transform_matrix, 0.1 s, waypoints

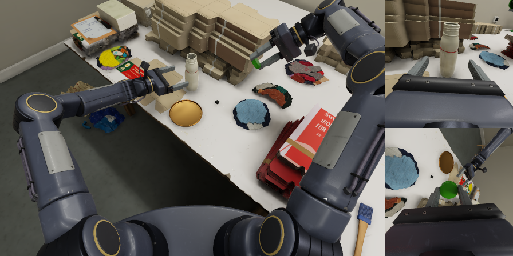R 600 -242 998, 0 73 -68, 1 68 73, 43. L 696 29 852, 49 -86 -17, -87 -50 0, 100. Camera 44 -3 1461, 54 -2 -84, -4 -100 0
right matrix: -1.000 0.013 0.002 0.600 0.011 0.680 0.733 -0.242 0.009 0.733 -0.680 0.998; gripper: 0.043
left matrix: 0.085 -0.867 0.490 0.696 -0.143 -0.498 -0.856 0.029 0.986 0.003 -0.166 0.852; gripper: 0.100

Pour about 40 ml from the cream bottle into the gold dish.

right matrix: -1.000 0.012 0.000 0.604 0.009 0.706 0.709 -0.248 0.008 0.709 -0.706 0.997; gripper: 0.038
left matrix: 0.085 -0.866 0.493 0.700 -0.144 -0.500 -0.854 0.022 0.986 0.001 -0.167 0.843
